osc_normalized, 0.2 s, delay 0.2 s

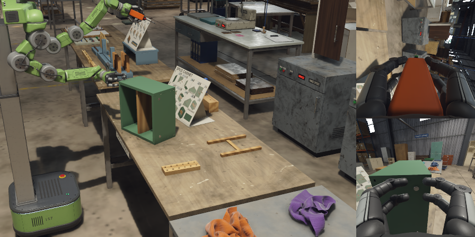R 499 -369 282, 37 -93 -1, -93 -37 0, 27, tips 18 -22 131, 18 21 131, -18 22 131, -18 -22 131. L 808 198 558, 89 0 -46, 46 3 89, 34, tips 19 26 146, 18 -24 146, -18 -25 146, -18 26 146. Base. Camera -62 -2569 988, 36 85 -39, 92 -39 0

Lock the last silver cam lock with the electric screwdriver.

[0.102, 0.130, 0.062, 0.271, -0.090, -0.064, 0.12, 0.000, 0.000, 0.000, 0.000, 0.000, 0.000, 0.000, 0.000, 0.000, 0.000, 0.000, 0.000, 0.000, 0.000, 0.000, 0.000, 0.000, 0.000, 0.69, 0.000, 0.000, 0.000, 0.000, 0.000, 0.000, 0.000, 0.000, 0.000, 0.000, 0.000, 0.000, 0.000, 0.000, 0.000]
